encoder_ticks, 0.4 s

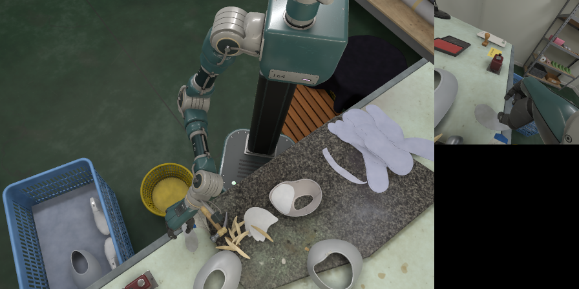R joints 2 21 -16 106 -19 -77 80, 517 -246 790, 27 4 -96, 57 -81 13, 18, tips 15 24 125, 15 69 126, 6 43 74, -10 40 66, -21 39 60. Torso joints 736. Camera 739 -87 1978, -42 -7 -90, -17 99 0
2073,2283,1866,3249,1830,1174,2955,18,15,24,125,15,69,126,6,43,74,-10,40,66,-21,39,60,736

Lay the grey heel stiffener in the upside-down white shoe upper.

2115,2256,1832,3177,1789,1133,2934,18,15,24,125,15,70,126,6,43,74,-10,40,66,-21,39,60,736
